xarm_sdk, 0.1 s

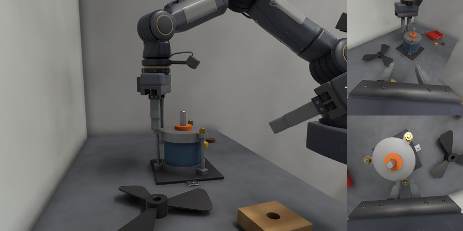R 572 -296 122, 0 0 -100, 58 81 0, 23. L 443 -35 157, 35 -77 -53, -91 -41 0, 56. Base. Camera 790 266 235, -42 -90 -15, -91 42 -1
right.set_servo_cartesian([571.9, -295.9, 121.6, 179.8, 0.0, 144.4])
right.set_gripper_position(177)
left.set_servo_cartesian([443.2, -35.4, 157.2, -179.9, -58.0, -65.8])
left.set_gripper_position(431)
base.move(0.0, 0.0, 0.0)

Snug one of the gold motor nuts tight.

right.set_servo_cartesian([572.4, -295.4, 121.8, 179.8, 0.0, 142.4])
right.set_gripper_position(0)
base.move(0.2, 0.0, 0.0)
